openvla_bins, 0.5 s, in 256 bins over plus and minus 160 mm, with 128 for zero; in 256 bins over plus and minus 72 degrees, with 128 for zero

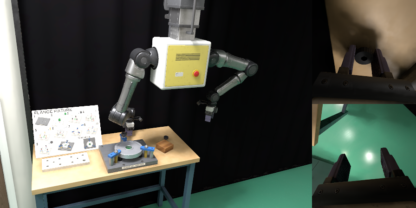R 397 106 1912, -7 93 36, 44 -30 85, 66. L -209 222 1963, -7 93 37, 39 36 -84, 36. Base. Camera 945, 7 -93 -37

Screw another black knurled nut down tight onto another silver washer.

128 128 128 128 128 128 178 128 126 128 128 128 128 0 128 128 128
